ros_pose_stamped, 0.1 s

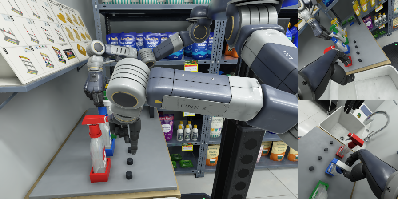R 568 -10 289, -1 -23 -97, 3 97 -23, 14, tips 15 32 124, 24 61 125, 6 61 124, -10 43 56, -22 42 51. L 416 295 282, 0 0 -100, -24 97 0, 38, tips 15 -20 124, 23 -73 125, 6 -73 125, -10 -41 66, -21 -39 60. Base. Camera 383 679 563, -5 -93 -36, -100 5 -1
right_pose: {position: {x: 0.5678, y: -0.0102, z: 0.2892}, orientation: {x: -0.014, y: -0.993, z: 0.117, w: 0.002}}
right_gripper: {position: 0.0142}
right_thumb: {thumb_x: 0.0149, thumb_y: 0.0318, thumb_z: 0.1240}
right_index: {index_x: 0.0236, index_y: 0.0608, index_z: 0.1248}
right_middle: {middle_x: 0.0062, middle_y: 0.0611, middle_z: 0.1243}
right_ring: {ring_x: -0.0098, ring_y: 0.0426, ring_z: 0.0562}
right_little: {little_x: -0.0219, little_y: 0.0416, little_z: 0.0507}
left_pose: {position: {x: 0.4162, y: 0.2946, z: 0.2818}, orientation: {x: 0.123, y: -0.992, z: 0.001, w: 0.002}}
left_gripper: {position: 0.0380}
left_thumb: {thumb_x: 0.0153, thumb_y: -0.0200, thumb_z: 0.1241}
left_index: {index_x: 0.0234, index_y: -0.0728, index_z: 0.1250}
left_middle: {middle_x: 0.0060, middle_y: -0.0732, middle_z: 0.1254}
left_ring: {ring_x: -0.0099, ring_y: -0.0406, ring_z: 0.0663}
left_little: {little_x: -0.0212, little_y: -0.0394, little_z: 0.0598}
base: {forward: 0.0000, left: 0.0000, turn_left: 0.000}

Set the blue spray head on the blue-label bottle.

right_pose: {position: {x: 0.5685, y: -0.0108, z: 0.2875}, orientation: {x: -0.204, y: -0.972, z: 0.113, w: 0.021}}
right_gripper: {position: 0.0002}
right_thumb: {thumb_x: 0.0189, thumb_y: 0.0587, thumb_z: 0.1141}
right_index: {index_x: 0.0216, index_y: 0.0487, index_z: 0.1209}
right_middle: {middle_x: 0.0052, middle_y: 0.0491, middle_z: 0.1193}
right_ring: {ring_x: -0.0099, ring_y: 0.0423, ring_z: 0.0563}
right_little: {little_x: -0.0213, little_y: 0.0408, little_z: 0.0511}
left_pose: {position: {x: 0.4160, y: 0.2943, z: 0.2820}, orientation: {x: 0.123, y: -0.992, z: 0.000, w: 0.002}}
left_gripper: {position: 0.0379}
left_thumb: {thumb_x: 0.0156, thumb_y: -0.0206, thumb_z: 0.1243}
left_middle: {middle_x: 0.0060, middle_y: -0.0733, middle_z: 0.1254}
left_ring: {ring_x: -0.0100, ring_y: -0.0406, ring_z: 0.0665}
left_little: {little_x: -0.0209, little_y: -0.0395, little_z: 0.0598}
